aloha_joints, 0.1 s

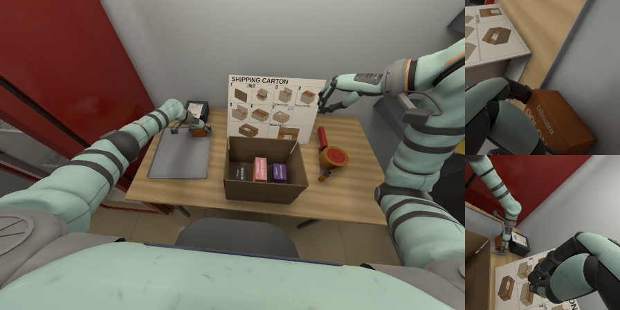R joints 38 34 11 127 123 -131 46, 396 -189 387, 15 21 -97, 55 79 26, 0, tips 10 35 104, 18 41 105, 3 42 105. L joints 54 30 -52 36 109 -57 -78, 612 231 31, 33 17 -93, -14 98 13, 81, tips 13 10 103, 18 -90 104, 4 -89 106. Torso joints 387. Base. Camera 72 6 646, 54 5 -84, 9 -100 0
[0.951, 0.520, -0.899, 0.627, 1.905, -0.989, -1.368, 1.00, 0.013, 0.010, 0.103, 0.018, -0.090, 0.104, 0.004, -0.089, 0.106, 0.660, 0.588, 0.189, 2.212, 2.152, -2.290, 0.800, 0.00, 0.010, 0.035, 0.104, 0.018, 0.041, 0.105, 0.003, 0.042, 0.105, 0.387, 0.000, 0.000, 0.000]

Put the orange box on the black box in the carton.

[0.951, 0.519, -0.899, 0.626, 1.905, -0.989, -1.368, 0.92, 0.012, 0.000, 0.104, 0.018, -0.085, 0.105, 0.004, -0.084, 0.105, 0.660, 0.588, 0.188, 2.212, 2.152, -2.290, 0.799, 0.00, 0.010, 0.036, 0.103, 0.018, 0.039, 0.105, 0.004, 0.041, 0.104, 0.387, 0.000, 0.000, 0.000]
